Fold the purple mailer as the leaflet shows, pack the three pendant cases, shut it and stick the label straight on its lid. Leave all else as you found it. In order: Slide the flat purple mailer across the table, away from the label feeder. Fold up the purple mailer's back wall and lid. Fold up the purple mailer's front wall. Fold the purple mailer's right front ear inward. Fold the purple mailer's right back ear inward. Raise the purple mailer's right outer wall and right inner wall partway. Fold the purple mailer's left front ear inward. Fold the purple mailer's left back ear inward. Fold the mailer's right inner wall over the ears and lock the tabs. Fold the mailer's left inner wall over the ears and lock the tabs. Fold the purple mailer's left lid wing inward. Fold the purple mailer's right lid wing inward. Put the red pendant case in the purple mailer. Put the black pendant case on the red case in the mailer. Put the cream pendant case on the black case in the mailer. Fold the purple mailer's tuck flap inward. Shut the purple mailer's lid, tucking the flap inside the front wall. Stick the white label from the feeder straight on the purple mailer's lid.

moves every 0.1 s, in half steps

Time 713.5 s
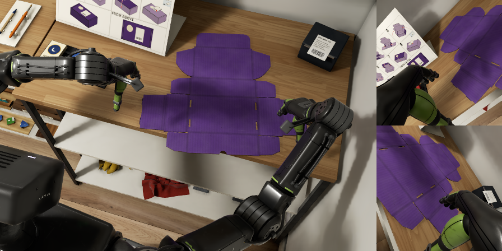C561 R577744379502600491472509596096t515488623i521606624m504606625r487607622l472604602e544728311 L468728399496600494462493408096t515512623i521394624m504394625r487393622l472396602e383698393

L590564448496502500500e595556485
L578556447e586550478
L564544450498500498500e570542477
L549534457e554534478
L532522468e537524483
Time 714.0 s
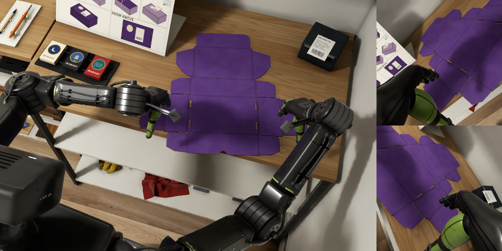C561 R577744379502600491472509596096t515488623i521606624m504606625r487607622l472604602e544728311 L487742387496600492461491408096t515512623i521394624m504394625r487393622l472396602e404710388

L515510483500502498500
hold
hold
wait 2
L498498498
hold
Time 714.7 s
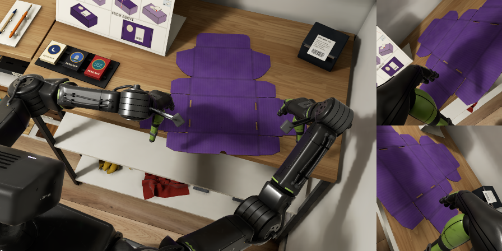C561 R577744379502600491472509596096t515488623i521606624m504606625r487607622l472604602e544728311 L488743385497600492460492409096t515512623i521394624m504394625r487393622l472396602e406712387

L496496498
hold
L496496498
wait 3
Lt509495502i500496498m500499500
Lt540471500i502488494m500489498r500496499l500499500
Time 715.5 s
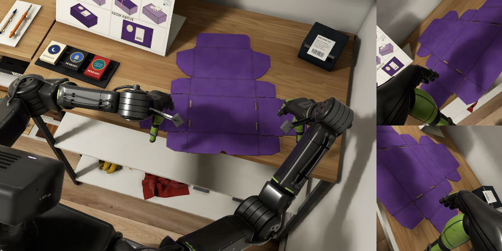C561 R577744379502600491472509596096t515488623i521606624m504606625r487607622l472604602e544728311 L488742385497600492460492409096t521510624i521394624m504393625r487393622l472396602e406712387

Lt558440485i504472483m500473493r498485494l497496497
Lt548416465i505465474m500465486r497476489l493489491
Lt506413453i504471476m500470483r496474484l490483485
Lt482440464i502486486m500484488r497483487l491486487
Li501495494m500490491r498490491
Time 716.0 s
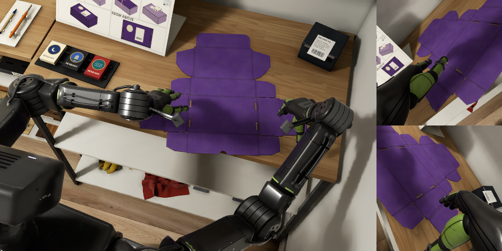C561 R577744379502600491472509596096t515488623i521606624m504606625r487607622l472604602e544728311 L488742385497600492460492409032t564402578i526359600m504352608r483363605l463382592e406712387

Lt490490494i501498497m501493494r499491491l497496495
Lt495496498r499494494
Rt509505502i500504498m500501500 Lr500496496l499498497
Rt540530500i501512494m500511498r500505499l500501499 Lm500499499r500499499l499495494
Rt559560485i504528483m500526493r498515494l497504497 Lm500499498
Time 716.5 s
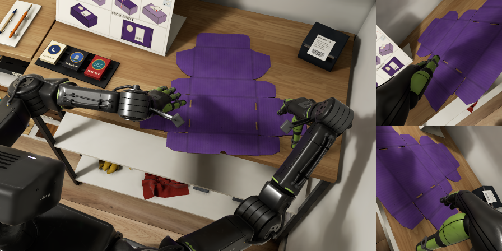C561 R577744379502600491472509596093t541503625i521610622m504613625r487610621l472604602e544728311 L488742385497600492460492409029t556396574i527359601m505346602r482355597l461380589e406712387

Rt548584465i505535474m500535486r497523488l493512491 Ll499496495
Rt506587453i505529476m500530483r496526484l489518485
Rt482560464i502514486m501518488r497517488l491516485 Lm500499498
Ri501505494m501511489r498514488
Rt488509495i500502497r499509491
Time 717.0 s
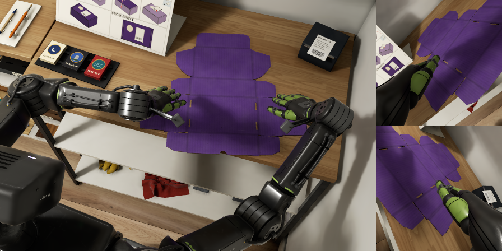C561 R577744379502600491472509596029t559601575i526640601m505651605r483641601l461622586e544728311 L488742385497600492460492409027t556396574i527359601m505349605r482355598l461380589e406712387

Rt494503499m500501498
R498522500t497502500m500499500l499501499 L498522498e496500502
R498558500500498500500m500503496 L496558496500498500500e492506501
R496578500i501503496 L496578498e492522495
R498576500 L498578498e493534491
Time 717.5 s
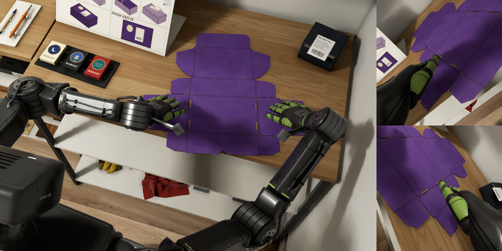C561 R577756379502600491471509595026t556604575i526640601m505650607r482645597l460623585e542732309 L488755385496600492461491408027t556396574i527359601m505349605r482355598l461380589e405714387

R498564500t501500499 L498566498498500500500
R498550500 L496550498
R498536500t500500499 L496538498
R496528498t499500500 L496528498
R496518498m500503496 L496520498m500499498
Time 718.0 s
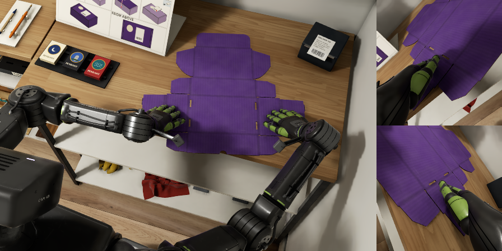C561 R577767379502600493472507596028t556604574i527641601m504653603r482645597l460623585e540737307 L488766384497600493461493408029t556396574i527359600m504346601r482355598l461380589e404721385

R496514500 Lm500500499
Rm500501498 Lm500504504
Rm500500498 Lm500501500
Rm500497502 Li500497496m500504503
R494506496m500500498 L494508498m501501499
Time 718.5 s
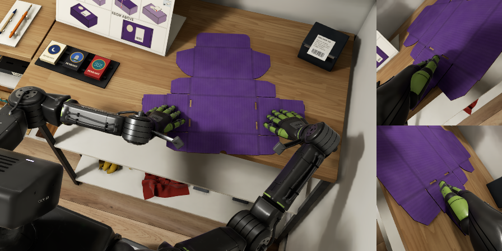C561 R577768379502600495472506596028t555604574i527641600m504654602r482645597l460623585e540738306 L488766384498600495461494408029t556396574i527359600m504346602r482355598l461380589e404721385

R491506487494502500500i500503496m500500498 L492504495494502504500m501504503
R487506481m501500498 L488504493494504504500m501504502
R484504475494504500500m502496502 L487502489494506502500m500502500
R482502467494504500500m503497501 L483500485494506502500m500503503
R480502465494504500500i501502496m503499499 L483500483496506502500i500498497
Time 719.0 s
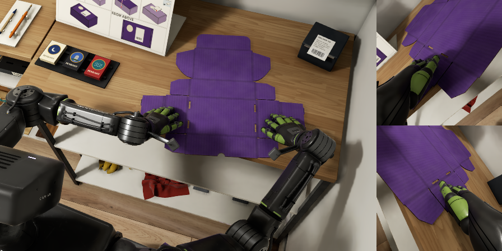C561 R574768374502600494475506597030t555604574i526642599m504655598r482645597l460623585e538742301 L485767383497600493457493410030t556396574i527358599m505345598r482355597l461380588e401721385

R480502465494506500500i501502496m503497500 L483500483496506502500i500498496m500504505
R481502463496506500500m502499500 L483502483496506502500i500498496m500504505
R477500462496506500500i502501497m501498502 L479502485498506502500i500498496m500504506
R470500464496506500500i502501496m501499503 L473500486498508502500i500498496m500505506
R464500463496506500500m500498504r500499501 L469500486496508502500i500498495m500505507
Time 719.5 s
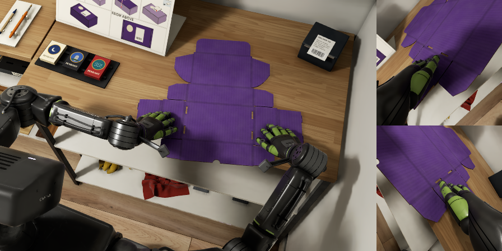C561 R569769365502600493482507598031t555604574i527644596m505656596r482646597l460623585e535749292 L481767379497600494451493413030t556396574i526357598m505345599r482355597l460380588e397722386

R462500463496506500500i501499498 L465500488496508502500i500499498m500506507e472494506
R456500469496506500500i499500500m500497505 L459502491498508502500m499506507e465492508
R448500476498506502500i499499503m501496506 L452502499498506502500m499505506
R441502484498506502500m501496506 L446502504496506502500m498505506
R439502488496506500500m502495507 L443500510496506502500i500500501m497505506
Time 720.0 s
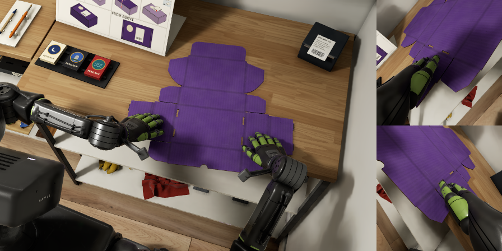C561 R556768358501600494489506599031t555604574i527643597m503656598r482645597l460623585e529756284 L469767378496600494445493417031t556396574i527356596m506345599r482355597l460379588e386721388

R438502492496506500500i500500501 L443500512498506504500m497506507
R440502494496506502500m503495506 L447502512498506504500m496506507
R446502496496504502500m503494507e472516502 L451502513498504502500m496507508
R452502499494502502500 L455502515496504502500
R456502499494502502500i500500499m503493508 L461502515
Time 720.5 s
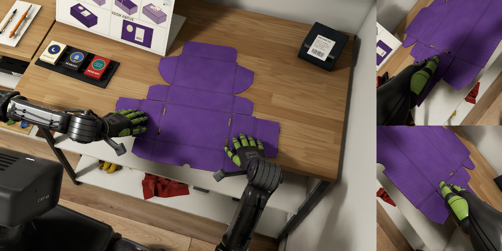C561 R543768358501600493494507600030t555604574i527643597m503656599r482645598l460623585e521761283 L457766382496600494440493420030t556396574i527356597m505346601r482355597l460379588e371719387

R462504499496502500500m504493508 L467504514496502504500
R474504500i500500499m504493508 L475504508
R486504499494500502500m504492508 Lm496507507
R494482498 L494480502m496507507e500484506
R496450498m504492508e541476515 L496450500e505468512
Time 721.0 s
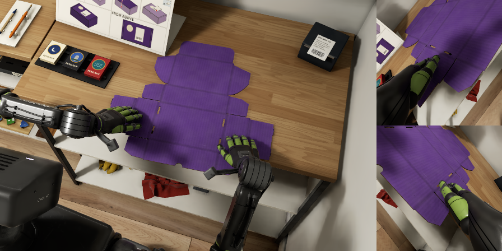C561 R539765358500600493496507600027t555604574i527643597m506649606r482645598l460623585e519762283 L454763384495600493440491421028t556396574i527356597m502351607r482355597l460379588e365717387

R498426500496498500500m502494506e567460511 L498426500m499503503e507460515
R498420498m499503498e574452509 L500420498500500500500m502496496e507460513
R498442496m497505495e550464505 L498442498m503494494
Rm497506494e520484503 L498476498
R498494500
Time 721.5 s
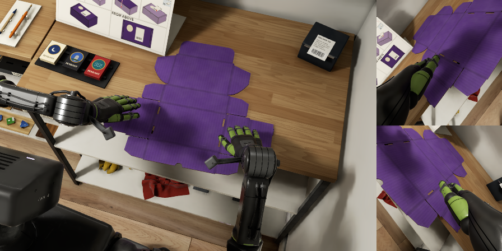C561 R539752358501600491495509600029t555604574i527643597m504653603r482645598l460623585e533753285 L454750384495600493440491421030t556396574i527356597m504347602r482355597l460379588e367709390

hold
R498498498
hold
R504508502500498500500e507496492 L502506498500498500500
R521534515500492500500e518490477 L516536495500492500500
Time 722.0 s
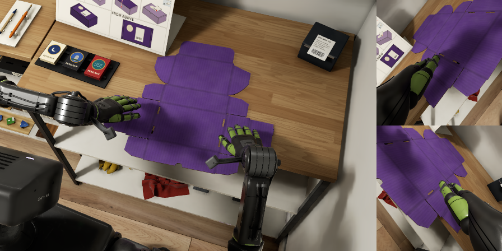C561 R540754358501600491494509599029t555604574i527643597m504653602r482645598l460623585e533752284 L454752384495600493441491420030t556396574i527356597m504347602r482355597l460379588e367709390

R533558522500490500500e514494477 L525562492500490500500
R529560518500492500500 L521564491500492500500
R515552511502494500500 L510550495500494500500
R504538504 L502536498
R498526500 L498526498
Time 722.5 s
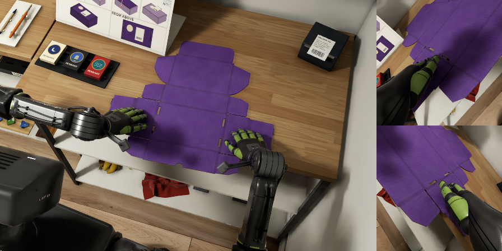C561 R545768362501600492488508599030t555604574i527643597m504655600r482645598l460623585e534753280 L459766383495600493446491416030t556396574i527356597m504346601r482355597l460379588e372718388

R496514498
L496506500
R494506498496502500500m501496504 L496504502498502500500m500503504
R490504493m501496505 L492504503498504502500m500504504
R485504489494504500500m501495506 L488502503498504502500m500504505l500498497
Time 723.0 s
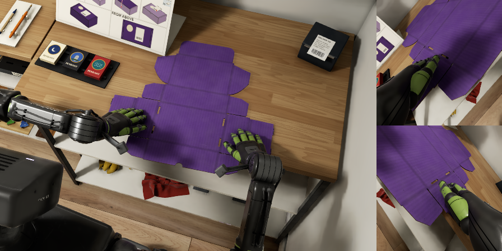C561 R544769361501600494490506599031t555604574i527643597m503657597r482645597l460623585e533754278 L458767383496600494444493417031t556396574i527356597m505344599r482355597l460379588e371719387

R481504487494504500500m502496505 L488502503496504502500m500505505
R479504485496504500500m503494507 L486502503496506502500m499504505
R479504483496504502500m503493508 L484502501496506502500m499505506
R481502483494504502500m504493508 L484502501498504502500
R483502485494504502500m504493508 L486502501498504502500m499506507
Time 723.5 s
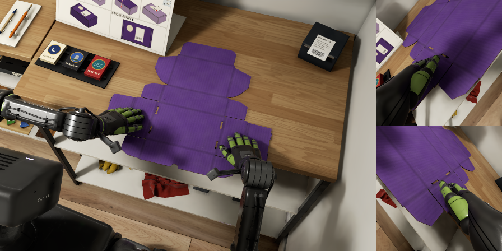C561 R540768358501600494495506600031t555604574i527643596m503656598r482645597l460623585e530756275 L455767384496600495440493420031t556396574i527356597m505345599r482355597l461379588e367718387

R485504487 L488502501496504502500m498507508
R487504489494502500500m503493508 L490502501
Rm504492509 L494502500498502504500m498507508
R494494496 L496494500m498507508
R496466496m503492510 L496464500m498508508e505476508
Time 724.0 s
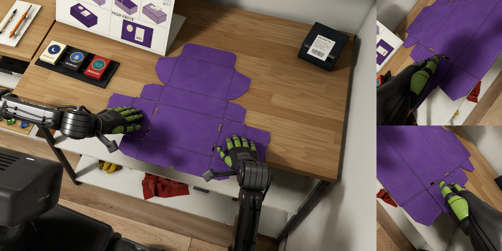C561 R539767357501600493497507600029t555604574i527643596m506653602r482645598l460623585e530756274 L454765384495600494438493422029t556396574i527356597m504348603r482355597l461379588e365717387

R496436496m502491510 L496434498m499507507e503460514
R498420498m500498503e538468533 L498420498m500500499
R498428498m498504496e545462521 L498430498498500500500m501495495
R498458498m498505494e530474508 L498458498m501494495
Rm498503496 L498486500
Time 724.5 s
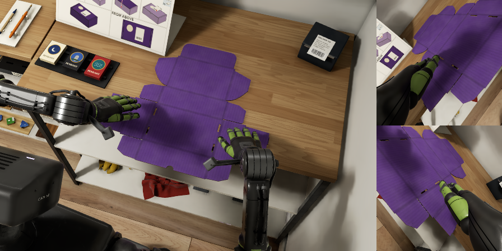C561 R538752356501600491496509600028t555604574i527643596m505652604r482645598l460623585e538749279 L454750384495600493439491422030t556396574i527356597m504347602r482355598l461379588e366708390

Rm499502497 Lm500499499
R498498498
hold
hold
Lt506504502i500503503m500501501
Lt521524515i499512512m501509508r500513512l499500500
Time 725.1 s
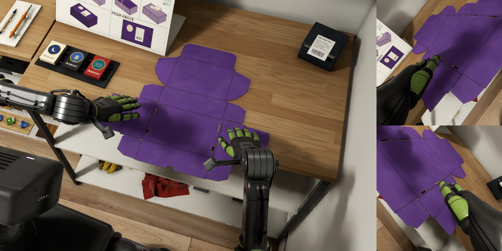C561 R538752356501600491496509600029t555604574i527643596m504653602r482645598l460623585e538749279 L454750384495600493439491422030t557397575i526357598m504347602r482355598l461379588e366708390

Lt519554534i499520518m502520516r503558523l503528515
Lt492580545i498528520m502534519r506595497l512567507
Lt447591536i498527516m501534515r507585460l517577477
Lt443565518r506545447l512551460
Lt464534502m500513502l508516465
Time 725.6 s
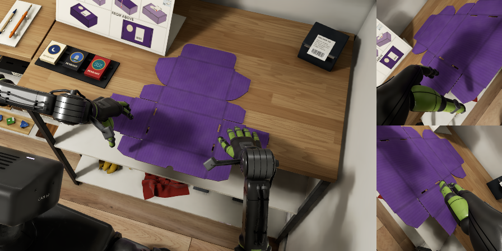C561 R538752356501600491496509600029t555604574i527643596m504653602r482645598l460623585e538749279 L454750384495600493439491422093t532498626i524392623m506388625r490459578l475460575e366708390

Lt488515497l504501485
Lt493507498l502499494
Rt501500500i500500501 Ll501500498
Rt512491505i500495506m500497503r500498502
Rt523466522i499483517m501488511r501475518l501490509
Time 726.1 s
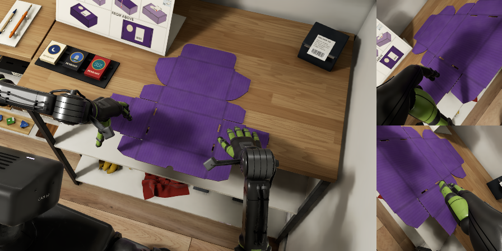C561 R538752356501600491496509600030t558602575i527643598m504653603r482644598l460623585e538749279 L454750384495600493439491422096t516513623i524394624m506393625r490460567l479461560e366708390

Rt512436539i498475521m501475518r504423517l507453519
Rt477414545i497468521m502467518r507402480l516422498
Rt444419530i498477512m501470512r506427451l516431468
Rt450445512m501481506r504471455l519466460
Rt467472499m500488502r501496481l508495476
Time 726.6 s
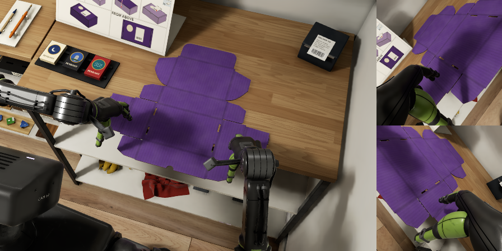C561 R538752356501600491496509600093t530500626i524604625m506613625r490540573l478540570e538749279 L454750384495600493439491422096t515513623i524394624m506393625r490460567l479461560e366708390

Rt487488497l500499491
R500496504500502504500t493497499i500501500m500494500r500500496l502500495 L506498498502502500500t500498501i500503501m500501500
R509488521499508516500l501500497e517482513 L536500499506514500500t500493502i500505502m500503501r500500498l500500499
R518482535498516526500t498503501i500501500m500499500e522474528 L566502499512526501500t500495501m500505500r500500499l500499500
R523480542498520532500t499508502i500499500m500499500l500500499e513480541 L580504500514532503500t500492502i500506501m500505500
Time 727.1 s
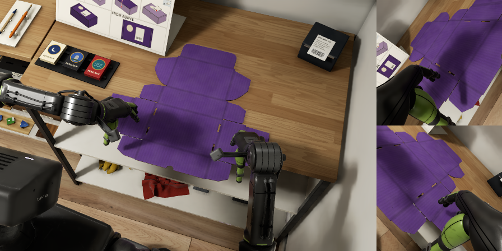C561 R540750360490599490501510599096t515490624i523603625m506604625r490540566l479539560e541746283 L461751385493600498431494428096t515507624i524398626m506396626r490460565l479461559e373708391

R519482541498520532500t500504501i500496500m500495500e509482541 L582502500514534503500t500486503i500510502m500508501r500500497l500499498
R519480541498520532500t500502500i500498500e507482539 L578502497514534501500t500499500i500501500m501500500r500500501l500501500
R519480539500520532500t500502499m500495500 L576502497514532499500t500493501i500499500m500504500r500500499l500500499
R517480541500518532500i501503498m500496500 L576502499514532499500t500504498i500499498m500503499r500500502l500501501
R517482541498518530500t500504500i501499498m500495500 L578502499514532501500t500502499i500501499
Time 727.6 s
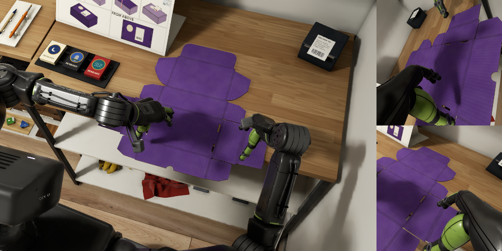C561 R544746372458590493516515598085t515497624i523595627m506598625r490540566l479539559e542742294 L484752385493599513412500453081t515499626i524403626m506403625r490460565l478461559e391707391

R519482541498520530500t500506501i500504499 L576502499514532501500t500502498i500501499m500505500
R517482539498520532500t500517501i500497500m500492500r500500497l500500498 L570506499512530501500t500499499i500504500
R517482539498520532500t500503500i500500499m500497500r500501500l500501500 L556514498510524499500t500497500
R517482539498520530500t500500499i500492499m500496500l500500501 L538522499508516499500t500494501m500504500r500500499
R517484539498520530500t500500499i500502499m500497499r500500501l500500501 L516530499504508498500t500486501i500506501m500507500r500500497l501499498e517510493
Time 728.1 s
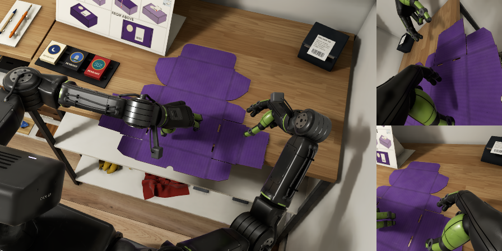C561 R549741384432573500527525593072t515505625i523593626m506591625r490540565l479539559e541736305 L501755386495597525403502475075t516498625i524408626m506408625r490460566l478461559e405708389

R515484541498520532500t501513499i500498500m500491499r500500498l500500498 L502534498t500497500i500501500m500501500r499500500l501500500
R515482539498520532500t500502500i500498499m500497500r500500501l501500500 L498528498t500494500i500503500m500502500r500500499l501499499
R515484539498518530500t499500500i500491500m500497501r500500501l500500501 L496520498502500498500t499508499i500497499m500496500r500500502l500500502
R515486537498518530500t500503500i500499500m500497500r499500500l500500501 L496510496514500495500l500500501
R513490537498520532500t500511499i500499500m500494499r500500497l500500497 L494510494524500494500t500507499
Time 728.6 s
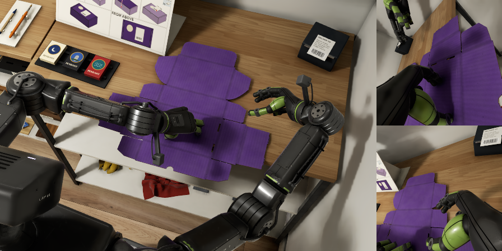C561 R553737396414550512534537586060t515510625i523587626m506584625r490540566l479539560e540729314 L502761386498595530403505477069t515494625i523410625m506409626r490460566l479461559e405711388

R510500535498520532500t500501500i500500499m500499500r499500500l501500500 L492508493529500492500t500507499i501498500
R508510533498520530500t500504500i500494500m500497500r500500499l501500500 L490508495529500490500t501507499i501498500
R504514530498520530500t500495500m500501501r500500502l500500502 L490508495531500490500
R502518528498520532500t500499500i500499500m500499500 L490508495531498490500t502506500e507516492
R502518528498520532500t500496500i500498500m500501500 L492508497531498490500
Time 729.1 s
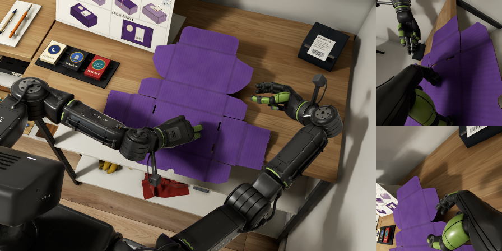C561 R555739405407523528536550579053t515514624i523584626m506581625r490540566l479539559e538727319 L502761385505584555404519480075t514498624i524408625m506408625r490460566l479461560e406715386

R500518528498520530500t500501500i500496500m500498500 L492508497527500492500t502505500
R500520528496520530500t500501500 L492508499516500495500t502504500
R500518524496518528500t500503500i500500499
R499508514499510518500t500509499i500498499m500496499r500500498l501500498
R498500504t500499500i500499500m501500500r500501500l501500500 Lt503502500
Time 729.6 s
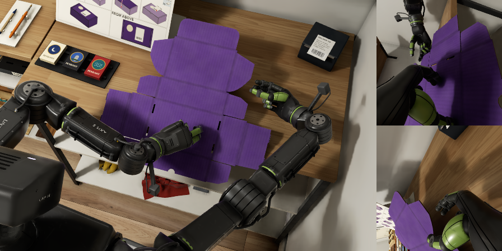C561 R556743413409500542533562572048t515517624i523581625m506579625r490540566l479539559e536726321 L502761384509575565405525484078t514500624i524407625m506408625r490460566l479461560e407717385

Rt500497500m500501500r500500501 Lt502500500i500501500m500501500
Rr500500501l500500501 Lt501493501i500504501m500503500r500500499l500500499
Rt500498500 Lt501489501i500506501m500505500r500500497l501500497
hold
R498498500 Li500505500r500500497
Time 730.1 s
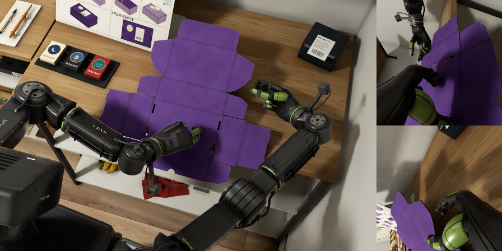C561 R556743413409500542533561572050t515514624i523579625m506579625r490540566l479539560e536726321 L502761384508576565405525483073t513499625i523409626m506413625r490460564l479461557e407717385

R498498502 Lt502492501m500499500r500500497l500500497
Lt502494500i500502500
Lt502496500i500501500m500497500r500499498l500499498
Lt502497500
Lt502498500i500499500m500498500r499499500l500499501
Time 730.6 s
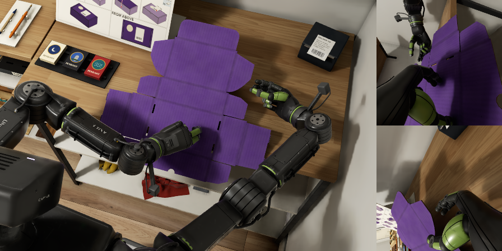C561 R556743413409500542533561572050t515514624i523579625m506579625r490540566l479539560e536726322 L502761384508576565405525483073t513498624i523410625m506411625r491459560l479460554e407717385

R482500505498496500500 Lr499500502l500500502
R457506515494488502500 Lt502499500m500499500
R442504520494484502500 Lr500500502l500501502
R442500520498484500500 Lm500499500r500500502
R449498516500488500500 Ll501500502
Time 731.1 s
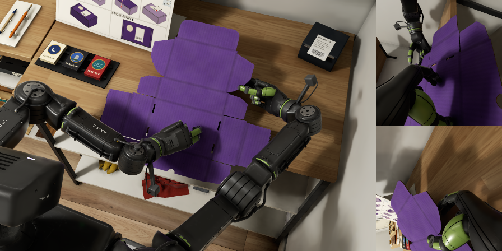C561 R546744416406500533525564573050t515514624i523579625m506579625r490540566l479539560e534724326 L502761384508576565405525483074t513498624i523410626m506409625r490459563l478461557e407717385

R453496513500494500500t500501500i500499500m500499500
R466490504508498495500t500503500 L499504508494498502500r500500501
R482484495523500490500t501509499i500496499m500496499r500500498l500500498 L501502510482500505500
R493490491529500488500t500504500i500498500m500499500r500500499l501500500 L503502512474500506500
R496504496527498488500t501511498i500494499m500495499r500500498l500500498 L501504512471498510500
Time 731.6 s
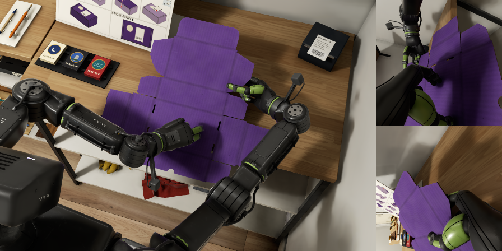C561 R539742417405502530527552581042t516520624i523578625m506577624r490540565l479539559e528732324 L503761384507583556404521482072t515497624i522412625m506409625r490459564l479460558e406715386

R498512498525496488500t501516497i500490499m500493499r500500497l500500497 L499506512469498512500t500501500i501495500m500499500r500500502l500501501
R498514496523496488500t501520495i499487498m500490498l500500497 L499506512469498512500i502494500
R498518494521496489500t501516496i499487498m500491498r500500497l501501498 L497510514469498514500i503493500e500480506
R498518494521496491500t499487503i500500501m500502502r500500502l500500503 L497512512469498514500t500500501m500501500
R498512494517496491500r500500502l500500504 L497512510481502521500t500503500i503488499m500497500
